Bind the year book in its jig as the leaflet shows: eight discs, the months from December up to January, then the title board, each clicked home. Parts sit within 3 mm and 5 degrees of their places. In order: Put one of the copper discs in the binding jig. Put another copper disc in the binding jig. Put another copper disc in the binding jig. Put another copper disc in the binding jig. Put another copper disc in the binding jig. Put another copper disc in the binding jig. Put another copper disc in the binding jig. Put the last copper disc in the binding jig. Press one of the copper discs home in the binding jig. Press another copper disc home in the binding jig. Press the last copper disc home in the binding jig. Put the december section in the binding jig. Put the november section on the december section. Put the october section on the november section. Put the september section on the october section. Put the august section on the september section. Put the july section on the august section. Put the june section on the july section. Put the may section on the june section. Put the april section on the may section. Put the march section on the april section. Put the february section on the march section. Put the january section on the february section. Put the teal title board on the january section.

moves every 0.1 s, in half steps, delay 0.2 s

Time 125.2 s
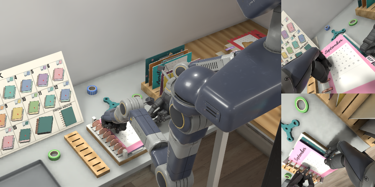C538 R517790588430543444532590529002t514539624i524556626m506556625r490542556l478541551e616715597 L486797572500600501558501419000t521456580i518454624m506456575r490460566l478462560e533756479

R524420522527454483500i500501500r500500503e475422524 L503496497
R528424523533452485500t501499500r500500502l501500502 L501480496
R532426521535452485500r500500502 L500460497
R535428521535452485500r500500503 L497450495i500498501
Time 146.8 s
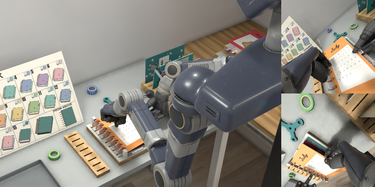C538 R509795589425538446533592520000t515541624i524552625m506553625r490542556l478541551e611726590 L486789572500600500558500418000t521456580i517452625m506456575r490460566l478462560e532755480

Rt502514495i497492497m500493497 L501502498
Rt501505499i499497499m500498499 L504516498
Rt500499500i500501500m500501500r500499500 L506532499
Rt500498500i501501500m499502500 L503530500
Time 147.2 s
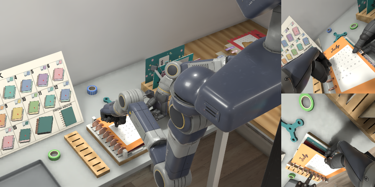C538 R509795589425538446533592520000t515541624i524553626m506554625r490543556l478541551e611726590 L486790572500600500558500418000t521456580i517452625m506456575r490460566l478462560e532756480

R501498498 L501520498
R506498502 L501512498
R513498506t500501500m500499499 L501508498
R526498516t500501500i499499499 L500506497i499500500
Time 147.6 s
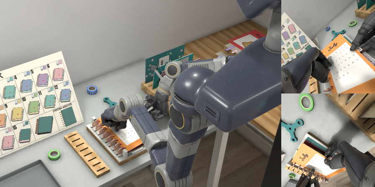C538 R509795589425539446533592520002t515539624i525555626m505556626r490542556l478541551e611726590 L487795572500600500558500418000t521456580i518452625m506456575r490460566l478462560e532756479

R537492525501498498500 L501508496
R532460524508482494500 L501510496
R520426519516466490500t500499500i500502500r500500501l500499501e491442536 L503510497i499498501
R513414519521458486500m501500500r500498503l501498503e478428539
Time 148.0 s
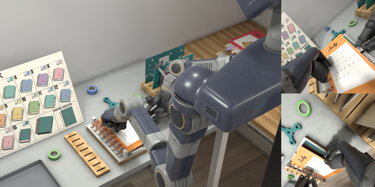C538 R516793593427540445534592522000t515540624i524554625m506556625r490542556l478541551e616724592 L486796572500600500558500418000t521456580i517454624m506456575r490460566l478462560e532756479

R515416520525454485500t500498500r500499506l501499505e472428534 L501508496
R515420523531452484500r500499504l501499504e472426528 L501496496
R517424527535452485500m500501500r500500503e474426523 L501482496
R520426526535452485500r500500502l500500502e475426518 L500462497
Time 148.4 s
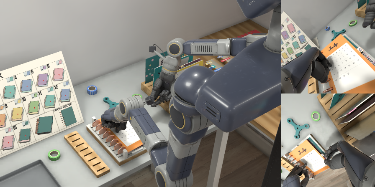C538 R520776597452558434532582548002t515539624i524556625m506555625r490540561l479540555e611708600 L486796572500600500558500418000t521456580i517454624m506456575r490460566l478462560e532756479

R521430528535452485500r500500502l500500502 L497452495i500499500
R524440530536452488500r500500502 L489454488
R529452537539452490500r500500502l500500502 L480460484
R538466549542456498500r500500502 L469470475i500498501
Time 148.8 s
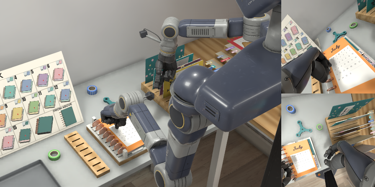C538 R526761605484579441516561578003t515538624i524556625m506556625r490540563l478539558e608693603 L486788571500600500558500418000t521456580i518454624m506456575r490460566l478462560e531755480

R546478558545458508500r500500502e567468513 L464480471i500498501
R552490563544458513500e582476510 L478490482
R555498565544460513500e587486504 L495494493
R555500568545460514500e592494498 L500498497
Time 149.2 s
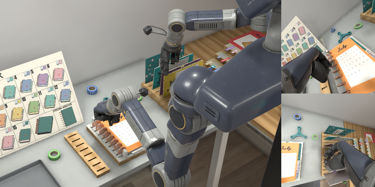C538 R535755617499595468486531594003t515538624i524556625m506556625r490540566l478539559e621685606 L479783566500600500558500418000t521456580i518453624m506456575r490460566l478462560e530756481

R554502567545460514500e593502490 Le499498502
R553504564544460513500e594512483
R551510557540462512500e582520479
R540528540525476507500e556532481
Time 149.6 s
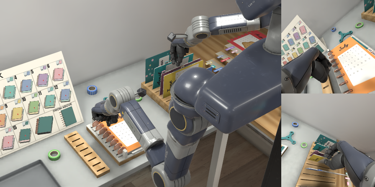C538 R547755634494600502455496589003t515538624i524556625m506556625r490540566l478539559e642685604 L479782566500600500558500418000t521456580i518453624m506456575r490460566l478462560e530755481

R525538520e524532489
R509526508e505516497
R502508501
hold
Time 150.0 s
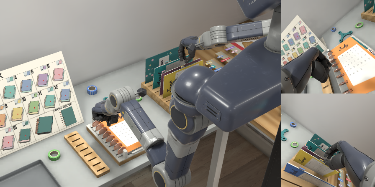C538 R555762643489598515442481580003t515538624i524556625m506556625r490540566l478539559e649690601 L479783566500600500558500418000t521456580i518453624m506456575r490460566l478462560e530755480

hold
hold
hold
R498510499
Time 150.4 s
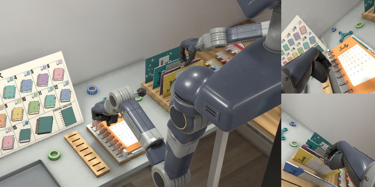C538 R555762643489598516443481580003t515538624i524556625m506556625r490540566l478539559e649690601 L479783566500600500558500418000t521456580i518453624m506456575r490460566l478462560e530755480

R498522499
R500524497
R500520497
R500518497
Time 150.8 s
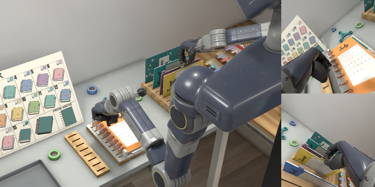C538 R555765643489598515443481580003t515538624i524556625m506556625r490540566l478539559e649694601 L479783566500600500558500418000t521456580i518453624m506456575r490460566l478462560e530755480

R500518497
R503516497
R504514495
R505510494
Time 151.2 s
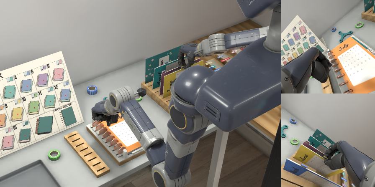C538 R554770643489598515443481580003t515538624i524556625m506556625r490540566l478539559e648697600 L479783566500600500558500418000t521456580i518453624m506456575r490460566l478462560e530755480

R504510493
hold
R501500496
Re497494503
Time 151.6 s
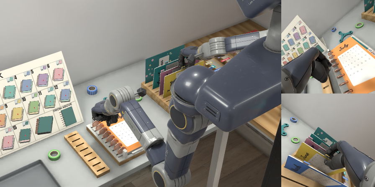C538 R555772642489598515443481580003t515538624i524556625m506556625r490540566l478539559e649699599 L479783566500600500558500418000t521456580i518453624m506456575r490460566l478462560e530755480

R500498497
hold
hold
hold
